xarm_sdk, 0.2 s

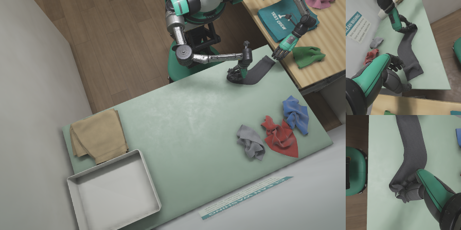R 513 -12 40, -31 -48 -82, 45 69 -57, 0, tips 16 40 125, 21 54 126, 4 52 125, -13 47 122, -28 49 109. L 517 293 79, 1 -2 -100, -38 92 -2, 55, tips 15 -12 125, 21 -82 126, 4 -81 125, -12 -82 122, -28 -84 109. Base. Camera 944 -578 1206, -27 10 -96, 40 92 -2
right.set_servo_cartesian([513.2, -11.7, 39.9, -145.4, -0.2, 147.0])
right.set_gripper_position(0)
right.move_thumb(15.6, 39.7, 124.8)
right.move_index(21.2, 53.5, 126.3)
right.move_middle(3.7, 52.3, 125.1)
right.move_ring(-12.8, 47.3, 121.6)
right.move_little(-27.9, 49.3, 109.2)
left.set_servo_cartesian([516.7, 292.5, 79.2, -178.8, -0.1, -157.7])
left.set_gripper_position(484)
left.move_thumb(15.1, -11.8, 124.6)
left.move_index(20.8, -81.5, 125.5)
left.move_middle(3.8, -81.5, 125.3)
left.move_ring(-12.4, -81.5, 122.0)
left.move_little(-27.8, -84.1, 109.2)
base.move(0.0, 0.0, 0.0)

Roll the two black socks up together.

right.set_servo_cartesian([515.1, -9.9, 37.9, -137.3, 0.1, 147.0])
right.move_thumb(19.6, 75.8, 105.4)
right.move_index(19.1, 31.6, 116.1)
right.move_middle(4.9, 43.1, 120.4)
right.move_ring(-12.8, 47.5, 121.6)
right.move_little(-27.5, 50.0, 109.1)
left.set_servo_cartesian([516.5, 292.2, 79.4, -178.8, -0.1, -157.7])
left.set_gripper_position(486)
left.move_thumb(15.2, -11.9, 124.7)
left.move_index(20.9, -82.0, 125.4)
left.move_middle(3.8, -81.2, 125.2)
left.move_ring(-12.5, -81.7, 122.0)
left.move_little(-27.8, -84.3, 109.6)
